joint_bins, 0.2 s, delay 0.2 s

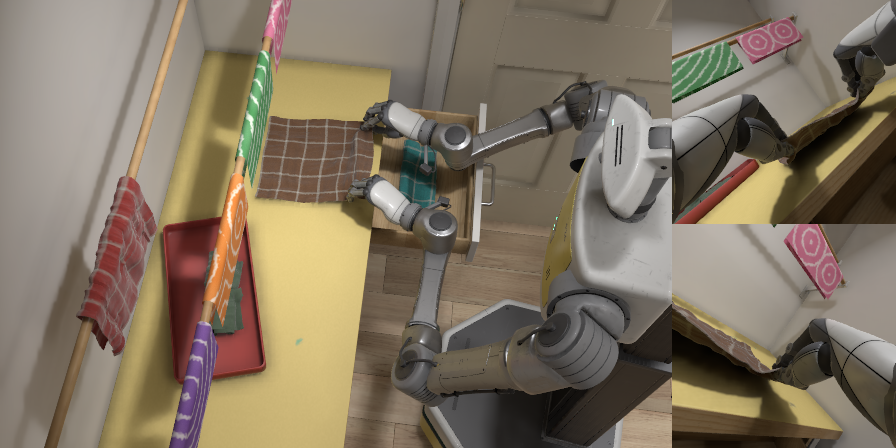R joints -4 45 -31 107 -57 -46 100, 577 -364 810, 70 -16 -69, 67 -16 72, 0, tips 18 46 134, 26 55 136, 5 52 136, -11 51 131. L joints 36 9 -82 88 -51 -68 96, 552 -175 812, 69 -23 -69, -65 22 -73, 0, tips 18 -47 135, 18 -59 137, 5 -54 136, -11 -51 131. Torso joints 701. Base. Camera 344 764 2441, 13 -46 -88, -96 -27 0

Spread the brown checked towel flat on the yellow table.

123 130 127 131 132 127 126 0 128 128 128 128 128 128 128 128 128 128 128 128 125 127 126 130 132 127 124 0 128 128 128 128 128 128 128 128 128 128 128 128 128 128 128 128
